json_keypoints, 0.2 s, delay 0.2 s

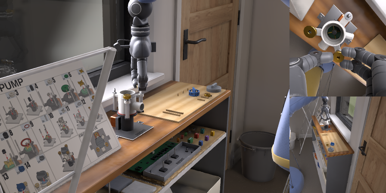R 613 167 1005, 0 0 -100, 65 -76 0, 14, tips 0 -20 159, 15 17 160, -15 15 160. Camera -175 1274 1427, 54 -78 -32, -82 -57 0
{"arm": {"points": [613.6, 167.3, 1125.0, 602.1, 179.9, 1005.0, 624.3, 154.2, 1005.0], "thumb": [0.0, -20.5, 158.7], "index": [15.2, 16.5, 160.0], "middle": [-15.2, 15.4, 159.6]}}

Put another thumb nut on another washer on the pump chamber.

{"arm": {"points": [613.0, 167.2, 1115.7, 606.2, 174.5, 995.7, 619.2, 159.3, 995.7], "thumb": [0.0, -18.0, 157.5], "index": [15.2, 13.7, 158.7], "middle": [-15.2, 13.6, 158.6]}}
